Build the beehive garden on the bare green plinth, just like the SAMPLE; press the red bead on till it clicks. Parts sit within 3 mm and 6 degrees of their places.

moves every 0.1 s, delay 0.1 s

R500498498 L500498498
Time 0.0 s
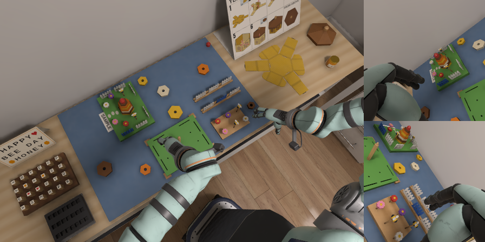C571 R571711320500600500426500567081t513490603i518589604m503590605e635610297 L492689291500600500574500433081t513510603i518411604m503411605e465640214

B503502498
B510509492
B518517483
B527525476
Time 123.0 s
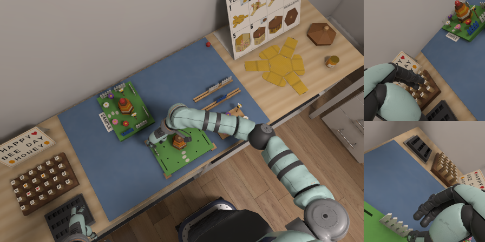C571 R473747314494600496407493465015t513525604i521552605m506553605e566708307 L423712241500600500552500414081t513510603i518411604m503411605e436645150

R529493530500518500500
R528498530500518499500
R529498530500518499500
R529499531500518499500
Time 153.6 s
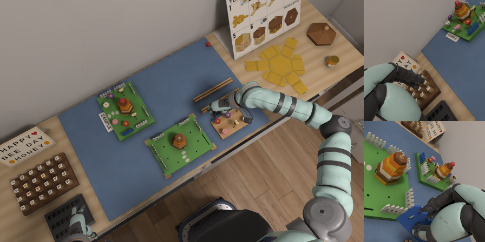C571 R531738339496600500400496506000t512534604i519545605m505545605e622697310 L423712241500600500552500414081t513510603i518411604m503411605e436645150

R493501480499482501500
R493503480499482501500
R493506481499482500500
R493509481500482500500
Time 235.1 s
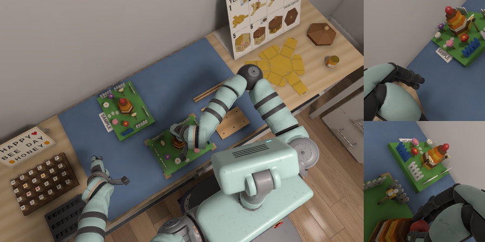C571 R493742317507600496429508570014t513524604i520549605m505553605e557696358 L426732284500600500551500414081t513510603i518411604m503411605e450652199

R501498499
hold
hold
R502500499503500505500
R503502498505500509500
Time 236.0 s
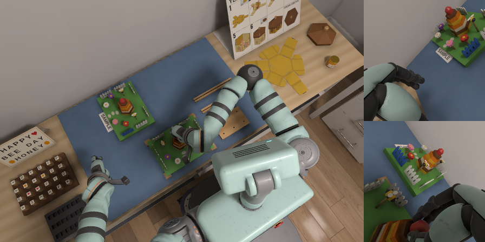C571 R493743317499600502428498570014t513524604i520549605m505553605e557697358 L426732284500600500551500414081t513510603i518411604m503411605e450652199

hold
Rt498506499
Rt499504499m500497498
Rt500501500i500499500m500499500
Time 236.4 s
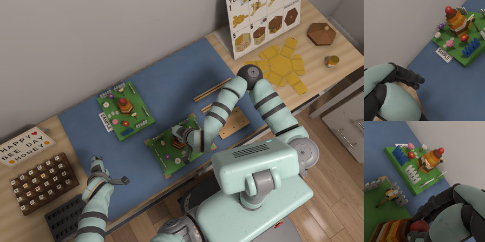C571 R493744317499600502428498570014t513524604i520549605m505553605e558697358 L426732284500600500551500414081t513510603i518411604m503411605e450652199

Rt501500500i500501500m500501500
Rt500499500i500502500m500501500
Rt500498500i500502500m500502500
Rt500497500i500503500m500502500
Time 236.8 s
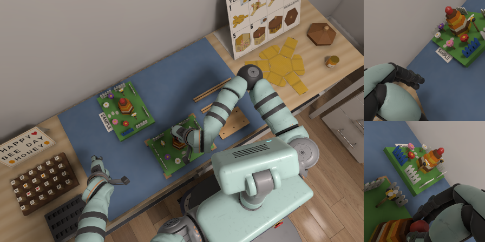C571 R493744317499600502428498570017t513523605i520550605m505554605e558697358 L426732284500600500551500414081t513510603i518411604m503411605e450652199

Rt500494500i500507500m500506500
R501498499t500496500i500509500
hold
hold
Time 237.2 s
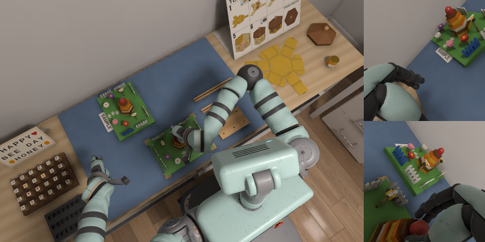C571 R493744317499600502428498570028t513518605i520558605m505560605e558697358 L426732284500600500551500414081t513510603i518411604m503411605e450652199

R501498500
R502493500
R503487501499500500500
R503485501e505496502
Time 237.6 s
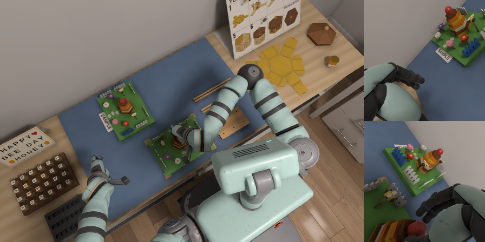C571 R493742317499600501428499570030t513518605i520560606m505560605e558696358 L426732284500600500551500414081t513510603i518411604m503411605e450652199

R503486501499500499500
R503491501
hold
hold
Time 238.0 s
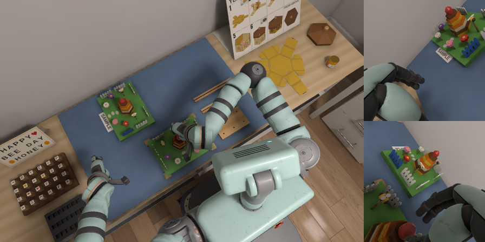C571 R494738318500600500428500570030t513518605i520560606m505560605e559693358 L426732284500600500551500414081t513510603i518411604m503411605e449652200

Rt500504500i500497500m500497500
Rt500506500i500494500m500495500
hold
R501498499t500505500i500494500m500495500
Rt500504500i500494500m500495500
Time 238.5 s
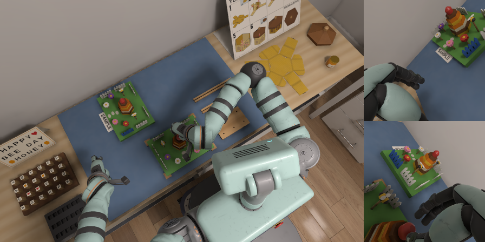C571 R494738318500600500428500570020t513523605i520555606m505556605e559693358 L426732284500600500551500414081t513510603i518411604m503411605e449652200

Rt499504500i500494500m500495500
Rt499504500i500494500m500495500
Rt500504500i500494500m500495500
Rt500505500i500494500m500495500
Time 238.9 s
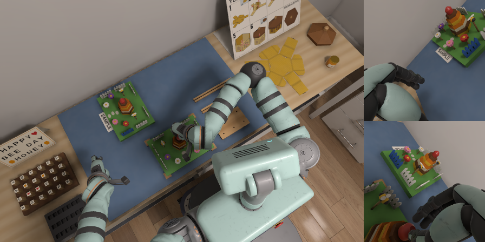C571 R494738318501600500428500570009t513528605i520548606m505550605e559693358 L426732284500600500551500414081t513510603i518411604m503411605e449652200

Rt500505500i500494499m500495500
Rt500505500i500496499m500495500
Rt500505500m500496500
Rt500504499i499498500m500498499
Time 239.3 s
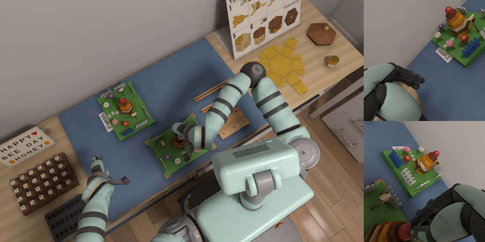C571 R494738318501600500428500570000t513533605i520542605m505544606e559693358 L426732284500600500551500414081t513510603i518411604m503411605e449652200

R502501500t502516493i497492497m500493496
R501503500t504528485i495486494m499487492
R501503499t503521490i497489495m499490495
R501503499t501511495i498493497m499495497
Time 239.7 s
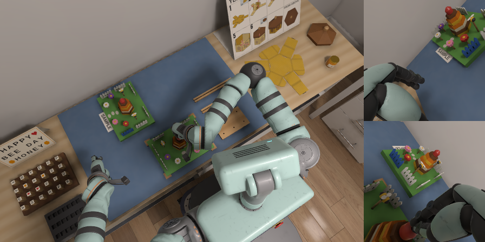C571 R494739318501600500428500570000t513540603i521540605m505541604e559694358 L426732284500600500551500414081t513510603i518411604m503411605e449652200

R502504500t501509497i497496498m499495498
R502506500t503520489i495490495m499490494
R501507500t505531479i493483490m499484489
R501507501
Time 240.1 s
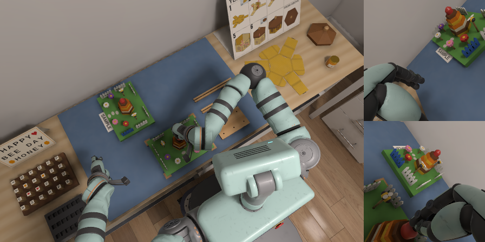C571 R494739317500600500428500570000t513542602i521539604m504539603e559695358 L427732283500600500551500414081t513510603i518411604m503411605e449652200

Rt504523485i495490494m499490493
R500500502t505519486i496490494m499493496
R502493501m499494496
R503488501i497490495
